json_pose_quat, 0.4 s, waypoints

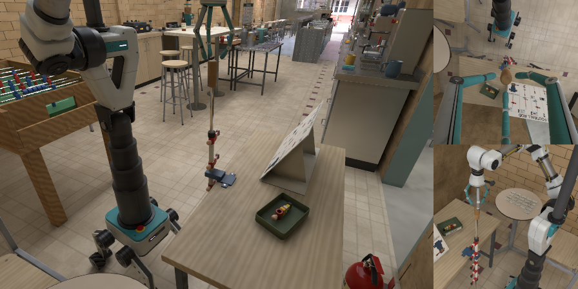R 376 157 509, 0 0 -100, 20 98 0, 51, tips 0 -32 199, 28 16 199, -28 16 199. Base. Camera 871 -547 661, -48 72 -50, 83 56 2
{"arm": {"position": [0.376, 0.157, 0.509], "rotation": [0.001, 0.099, 0.995, 0.001], "gripper": 0.051, "thumb": [0.000, -0.032, 0.199], "index": [0.028, 0.016, 0.199], "middle": [-0.028, 0.016, 0.199]}, "base": [0.000, 0.000, 0.000]}

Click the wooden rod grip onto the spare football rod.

{"arm": {"position": [0.398, 0.094, 0.556], "rotation": [-0.001, 0.098, 0.995, 0.005], "gripper": 0.052, "index": [0.027, 0.015, 0.199]}, "base": [0.000, 0.000, 0.001]}
